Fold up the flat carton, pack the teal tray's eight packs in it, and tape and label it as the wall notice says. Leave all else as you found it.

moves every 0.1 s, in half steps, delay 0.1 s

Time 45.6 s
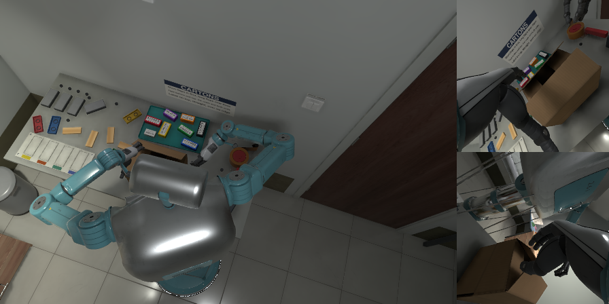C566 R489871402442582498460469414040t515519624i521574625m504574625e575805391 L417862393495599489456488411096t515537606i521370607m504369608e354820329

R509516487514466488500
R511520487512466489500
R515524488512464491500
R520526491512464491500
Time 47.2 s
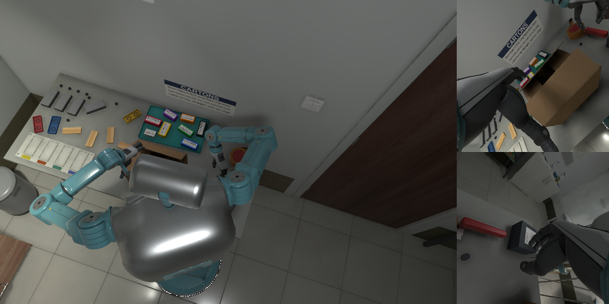C566 R515899399479597486555500416040t515519624i521574625m504574625e559810401 L417862393495599489456488411096t515537606i521370607m504369608e354820329

R556544519512466489500
R558544518512464489500
R559544520514466488500
R559544522514466488500
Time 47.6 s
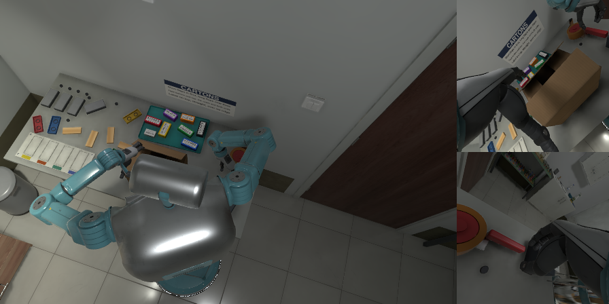C566 R528909403489599490574501433040t515519624i521574625m504574625e557812400 L417862393495599489456488411096t515537606i521370607m504369608e354820329

R562544523515466488500
R557542523514468488500
R536526513509480494500
hold
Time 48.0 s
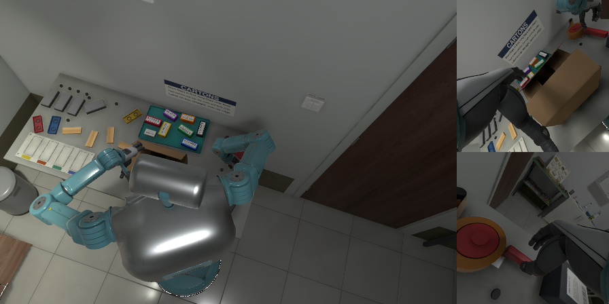C566 R542919409500600499589500455040t515519624i521574625m504574625e556816399 L417862393495599489456488411096t515537606i521370607m504369608e354820329

hold
hold
R500500500
hold
R500512500
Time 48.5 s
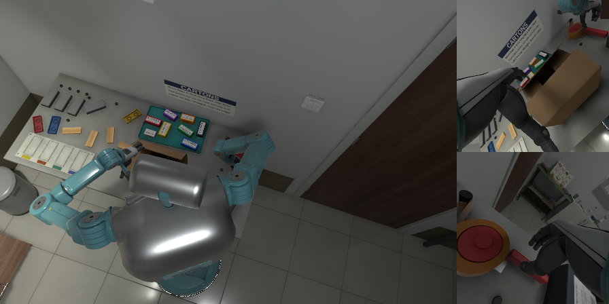C566 R542920409500600500590500456040t515519624i521574625m504574625e557816399 L417862393495599489456488411096t515537606i521370607m504369608e354820329

R498534499
R495548497
R498548499
R500544500
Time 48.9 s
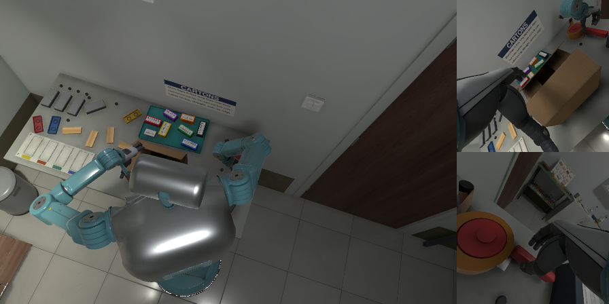C566 R542928409500600500590500456040t515519624i521574625m504574625e551822397 L416862393495599489456488411096t515537606i521370607m504369608e354820329

R500542500
R500532500
hold
R500504500
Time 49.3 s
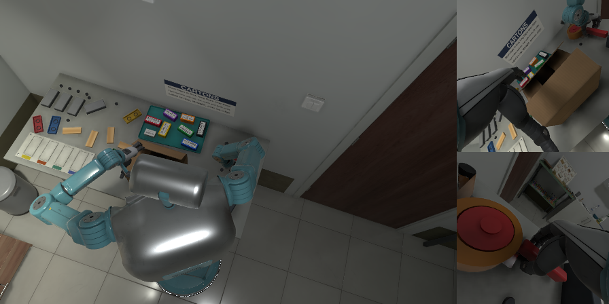C566 R542935409500600500590500456040t515519624i521574625m504574625e547826395 L417862393495599489456488411096t515537606i521370607m504369608e354820329

hold
R500500500t500505500i500495500m500495500
Rt500511500i500490500m500489500
Rt500511500i500489500m500488500
Rt500510500i500489500m500489500
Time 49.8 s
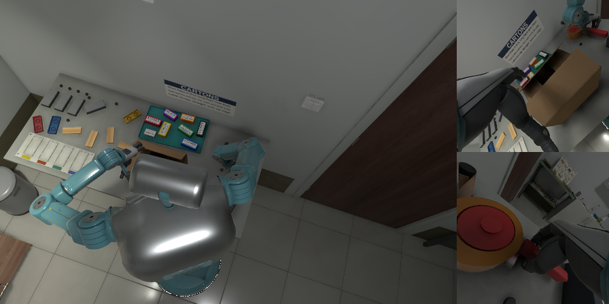C566 R542935409500600500590500456026t515526624i521568625m504567625e547826395 L417862393495599489456488411096t515537606i521370607m504369608e354820329

Rt500508500i500496500m500495500
Rt500502499m500498499
Rt501514495i499492497m500496497
Rt503524491i499485494m500492496
Rt503527489i499483493m500490496
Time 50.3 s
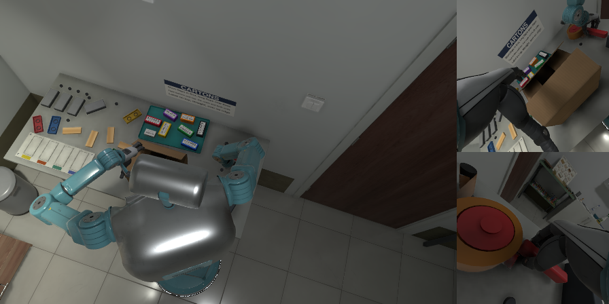C566 R542935409500600500590500456017t515530624i521562625m504563625e547826395 L417862393495599489456488411096t515537606i521370607m504369608e354820329

Rt503528489i499482493m500489496
hold
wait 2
R491488506502510510500
R483478513505522521500
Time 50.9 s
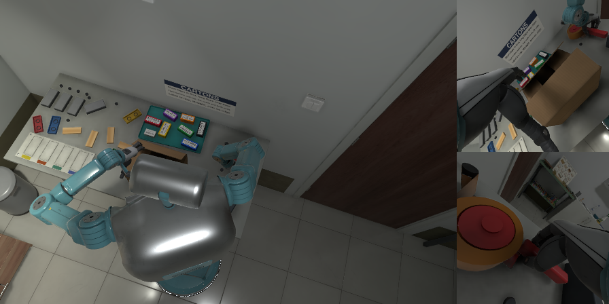C566 R542935409499600500590501456016t515531624i520562625m503562625e547826395 L417862393495599489456488411096t515537606i521370607m504369608e354820329

R482474517506528525500
R482472517505528528500
R482470517505528528500
R481470515507526527500
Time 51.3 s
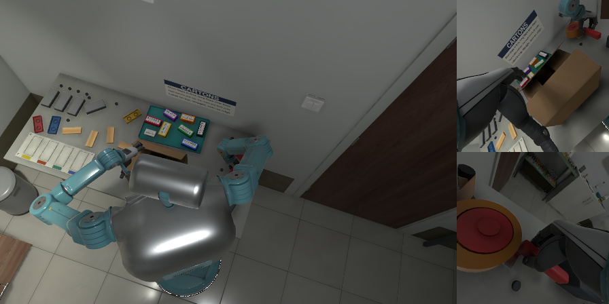C566 R537929412481598506577518439016t515530624i520561625m503561625e555821396 L417862393495599489456488411096t515537606i521370607m504369608e354820329

R483472515507526527500
R486472516507528527500
R486470518505528528500
R488468518505526528500
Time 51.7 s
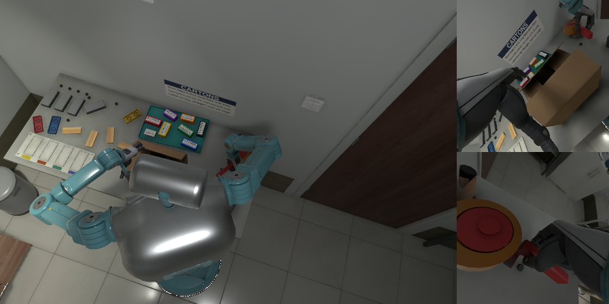C566 R533923416465592516559535427016t515530624i520561625m503561625e564816394 L417862393495599489456488411096t515537606i521370607m504369608e354820329

R490468519507526527500
R490468519507528527500
R492468518507528527500t502527489i500483494
R496470517507526527500
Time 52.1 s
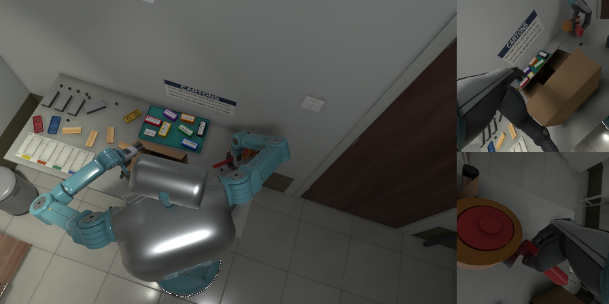C566 R530916421452583528535547419016t516530624i520561625m503561625e572812390 L417862393495599489456488411096t515537606i521370607m504369608e354820329

R497470519507526527500
R499468519507526527500
R501468518507526527500
R503470518505526528500t500526490i499484494m501491497
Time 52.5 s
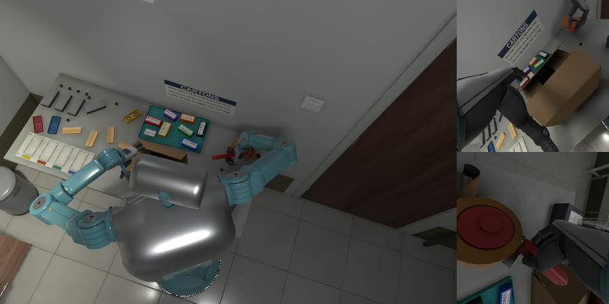C566 R529909426444571542509555417016t516530624i522561625m503561625e579809385 L417862393495599489456488411096t515537606i521370607m504369608e354820329

R504472517505526528500
R506472517507526527500
R508472516507526527500
R508474516506528525500t500525490
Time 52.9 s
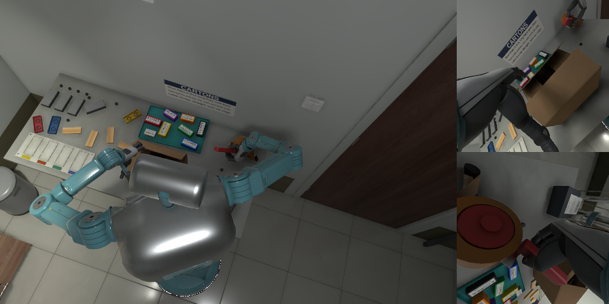C566 R530902430440558556481558420016t516530624i522562625m504561626e584807380 L417862393495599489456488411096t515537606i521370607m504369608e354820329

R510476516506528525500
R512476515507526527500t500525491
R516478513507526527500i499485494
R518478512507526527500
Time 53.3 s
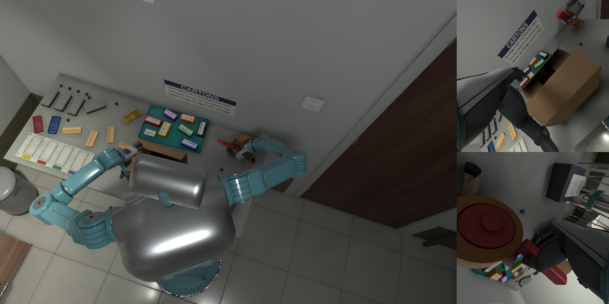C566 R533896434444542571452554430016t516530624i522561625m504561626e588808373 L417862393495599489456488411096t515537606i521370607m504369608e354820329

R518480512506528525500
R518482512506528525500
R519484510507526527500
R521486509507526527500
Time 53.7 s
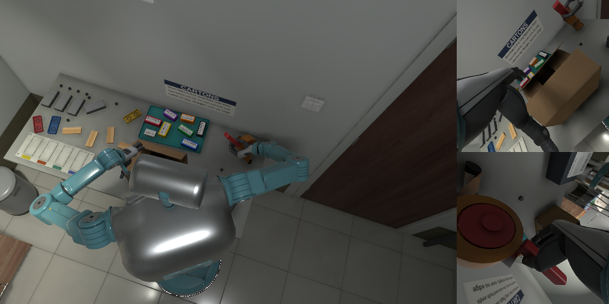C566 R538892437452529583430545444016t516530624i522561625m504561626e590810368 L417862393495599489456488411096t515537606i521370607m504369608e354820329

R523490509507528527500
R522492507506528525500
R524494504506526525500e497520478
R524494504507526527500
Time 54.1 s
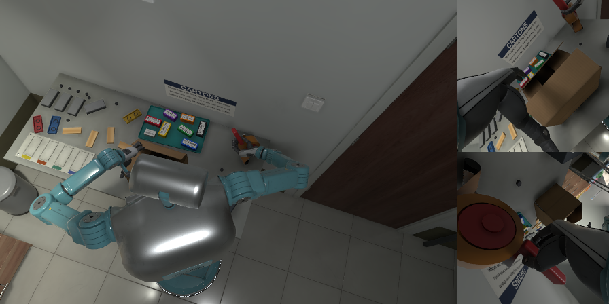C566 R542890439464518591415533460016t516530624i522561625m504561626e590813363 L417862393495599489456488411096t515537606i521370607m504369608e354820329

R526496504507528527500
R527500499506528525500
R526502497506526525500
R526504497504526526500t499525490m501492496
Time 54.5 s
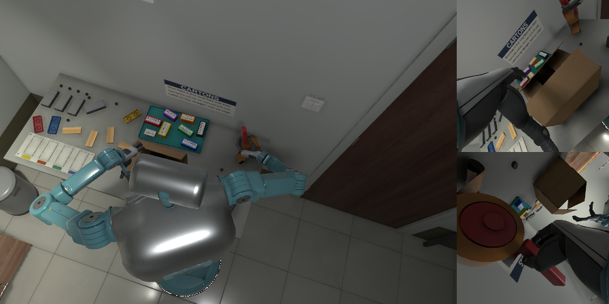C566 R549889440482507598403514481016t516530624i522561625m504561626e587821357 L417862393495599489456488411096t515537606i521370607m504369608e354820329

R526506497504528526500
R526506497506528525500
R526508496506526525500t498526490i498483494
R526502496506526525500t498527489i498482493m500491496
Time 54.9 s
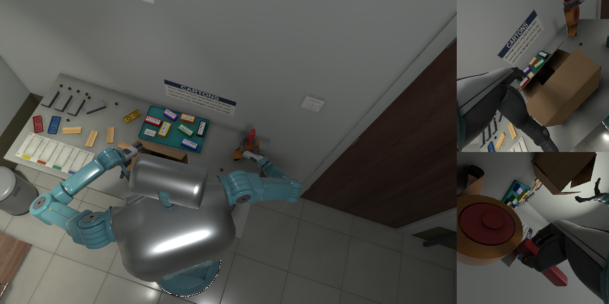C566 R555890439499503600400498499016t517530624i522562625m505561625e584826353 L417862393495599489456488411096t515537606i521370607m504369608e354820329

R522480497505524521500
R518452497504518516500
R510420498502510510500
R504398499m500490496e560422483
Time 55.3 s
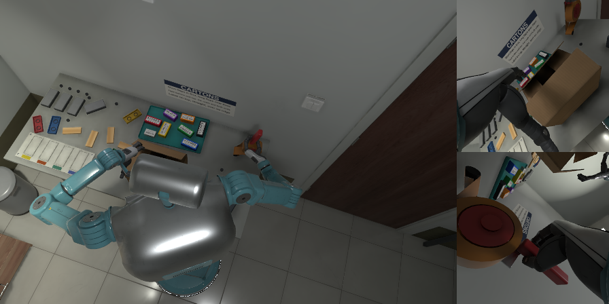C566 R560884438514500599402483514016t516531624i521562625m505561625e584828348 L417862393495599489456488411096t515537606i521370607m504369608e354820329

R500388500e560408499
R496396501
R494434500
R496474499
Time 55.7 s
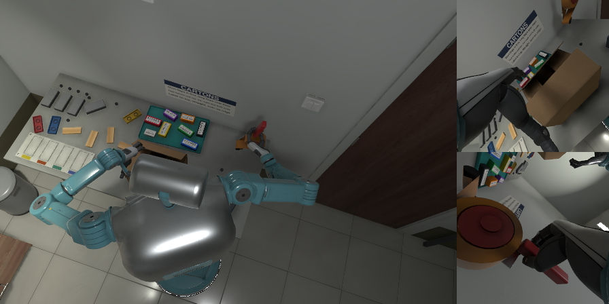C566 R560863438514501599403483514016t515531624i521562625m504562625e595810346 L417862393495599489456488411096t515537606i521370607m504369608e354820329

hold
hold
hold
Lt517489508i501498499m500499500
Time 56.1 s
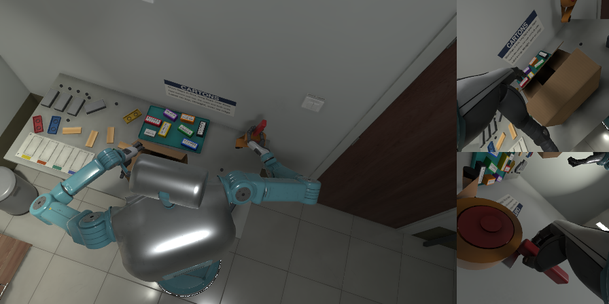C566 R560861438514500599403483514016t515531624i521562625m504562625e596808346 L417862393495599489456488411096t515537606i521370607m504369608e354820329

Lt548460510i502495497m500494501
Lt565426497i504492495m500484498
Lt550401474i504490493m500479493
Lt504398460i503493495m500488496
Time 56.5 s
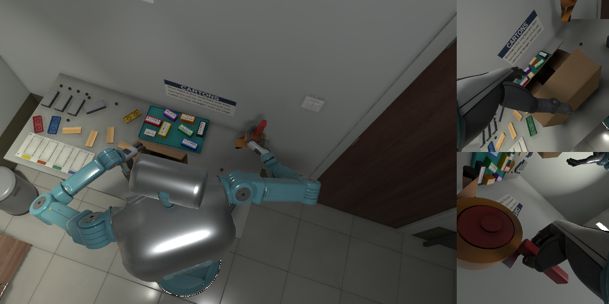C566 R560861438514500599403482514016t515531624i521562625m504561625e596808346 L417862393495599489456488411096t573488613i524364603m504357607e354820329

Lt478427466i502496496
Lt474463483i501497497m500499499
Lt483488497
R494494501500498500500 Lt490496501
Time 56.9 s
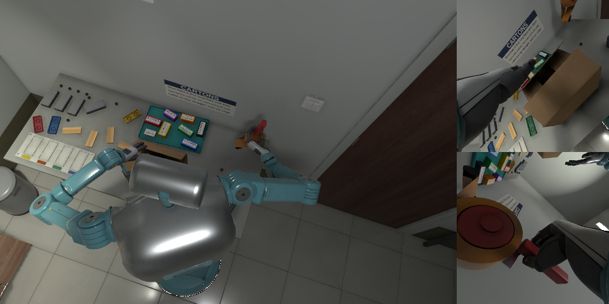C566 R560861438514500599403482514016t515531624i521562625m504562625e596808346 L417862393495599489456488411032t564400574i526357597m504348603e354820329

R470472514498490500500 Lt493497501
R445448528496480501500 Lt496498501m500499500
R433434536492474502500 Lt498499499
R433432536490474501500 Lt499499499
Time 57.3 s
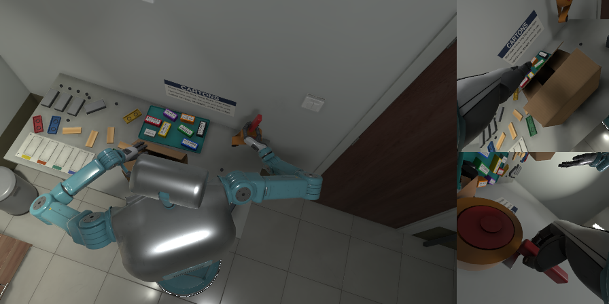C566 R552854442505502600402482505016t515531624i521562625m504562625e597804349 L417862393495599489456488411030t556397575i527356596m504346601e354820329

R432434534487472499500t499526490i499483494
R434436533485470500500
R443442529482470503500
R465452525482472503500
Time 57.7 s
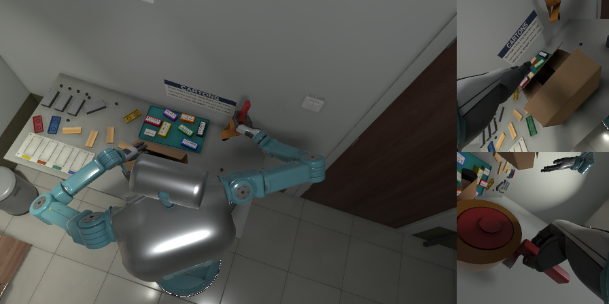C566 R537841450484512598403481486016t515531624i520562625m504562625e598789362 L417862393495599489456488411030t556396574i527356596m504346602e354820329

R517460525496478501500e502504491
R561468520510482499500t499525490i500484493m500491496e504514483
R579474501518496499500e509540446
R574476483522514498500t499524491i500484494e509560415
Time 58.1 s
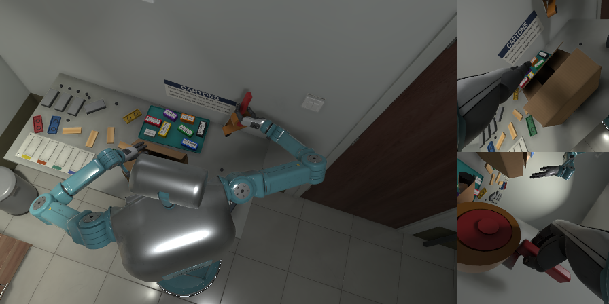C566 R544833453470511595406482472016t514530624i520561625m504562625e599791358 L417862393495599489456488411030t555396574i527356596m504346602e354820329

R558478469520526499500t500526490e502570396
R542482461515532500500t500527489i500483494m501490496e491572391
R531484459507536502500e482564395
R525484459503536503500
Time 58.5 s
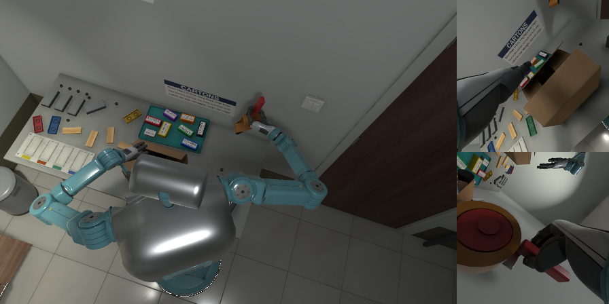C566 R555829446492501600402484492016t514530624i522561625m504562625e598805335 L417862393495599489456488411030t555396574i527356596m504346602e354820329

R522484455502536501500i499484494
R518486458500532502500
R510490473500520500500t500526490
hold
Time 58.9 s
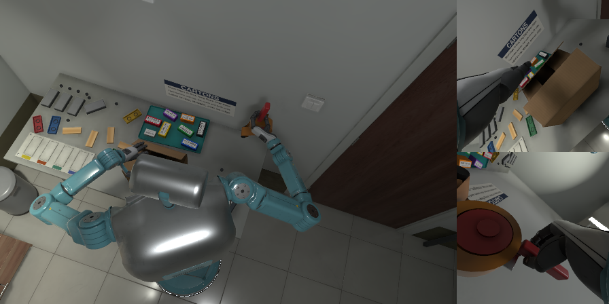C566 R560826438514500599402483514016t514530624i522561625m504562626e592812319 L416862392495599489456488411030t555396574i527356596m504346602e354820329

hold
R500500502
Rt501525491i498485494m500490496
B499504498
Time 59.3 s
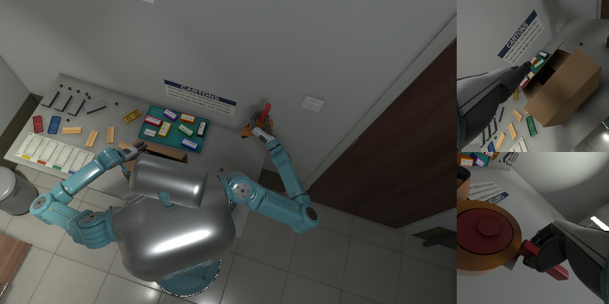C566 R560826438514500599402483514016t514530624i522561625m504562626e592812319 L417862393495599489456488411030t555396574i527356596m504346602e354820329

B498511494
B497520490
B495528486
B494535483
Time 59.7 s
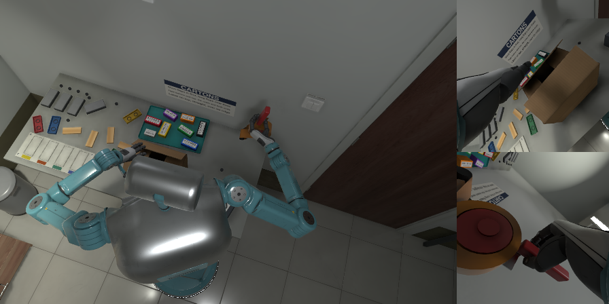C566 R558827434516500599403483516016t514530624i521561625m504562625e588812315 L413862391494599489454488412030t555396574i527356596m504346602e350820329

B493541479
B492547476
B492553473
B491558471
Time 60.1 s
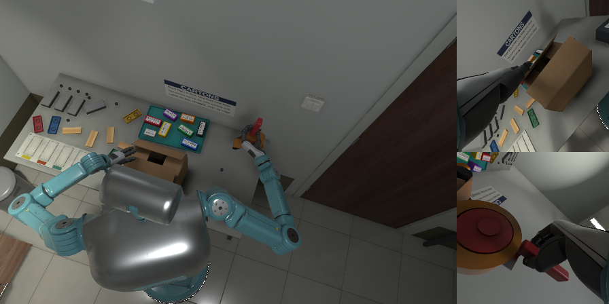C566 R548827419523500597404483522016t514530624i521561625m504562625e571812300 L401862386493599490449488415030t555396574i527356596m504346602e335820328

B490561469
B490564467
Rt502526490 B490567465
B490568465
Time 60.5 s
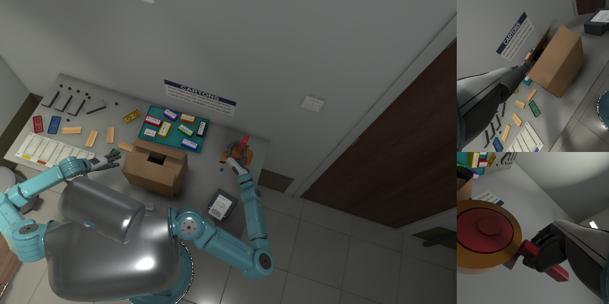C566 R533826398532500595407483532016t514530624i521561625m504562625e545812278 L383862380492599490440488421030t555396574i527356596m504346602e312820329

B490568465
B490568466
B489566466
B490563467
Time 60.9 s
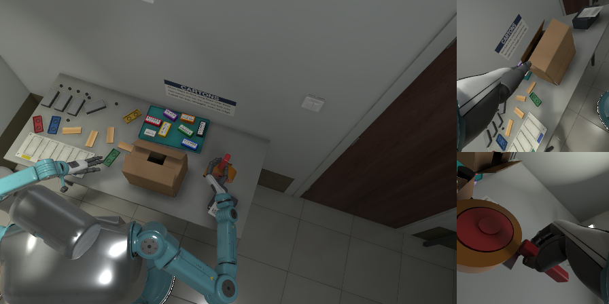C566 R513826378542500591411483542016t515530624i521561625m504562625e513812257 L363862376492599491432488428030t555396574i527356596m504346602e287820333

B491560469
B491556472
B491551474
B493546477
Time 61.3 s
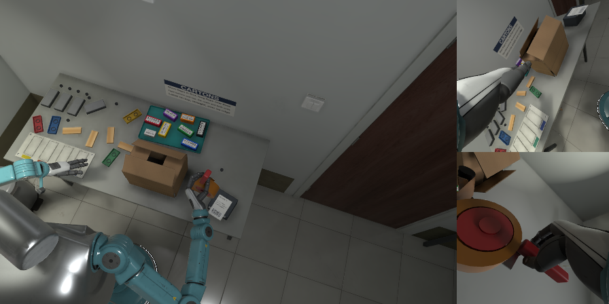C566 R495826362551500586415483550016t515530624i521561625m504562625e482812241 L345862375491599492426488434030t555396574i527356596m504346602e265820339

B494539480
B494532484
B495525487
B497517491
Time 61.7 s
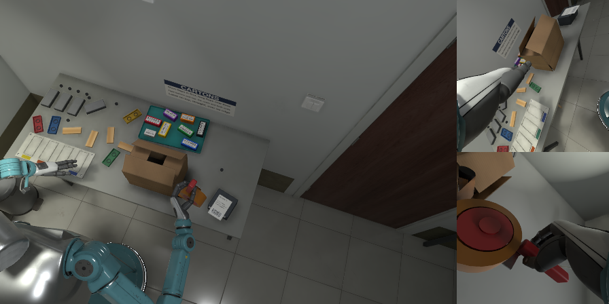C566 R483826353556500583418483555016t515530624i521561625m504562625e461812233 L334862375490599492422488439030t555396574i527356596m504346602e251820344

B499509495
hold
hold
hold
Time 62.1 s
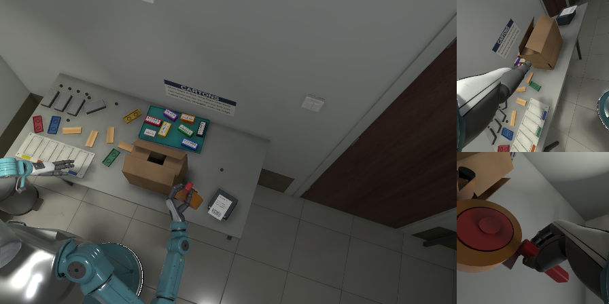C566 R481826352557500582419483556016t515530624i521561625m504562625e455812231 L331862375490599493421488440030t555396574i527356596m504346602e247820346

hold
hold
hold
hold
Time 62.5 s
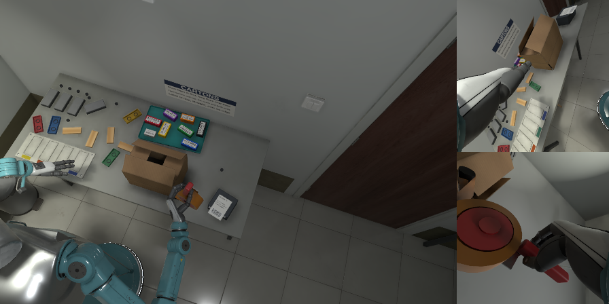C566 R481826351557500582419483556016t515530624i521561625m504562625e456812231 L332862375490599493421488440030t555396574i527356596m504346602e247820346

hold
hold
hold
R500504500 L500506500
R500514500e494522500 L500516500e502524496
